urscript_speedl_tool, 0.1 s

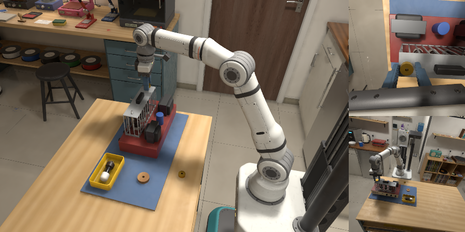R -102 646 964, 0 100 0, -12 0 -99, 34. Base. Camera 1698, 1 65 76, 100 -2 0

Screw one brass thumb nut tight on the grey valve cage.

speedl(in_tool([0.000, 0.000, 0.000, 0.00, 0.01, -2.05]), a=5)
rq_move(176)
set_base([0.000, 0.000, 0.00])
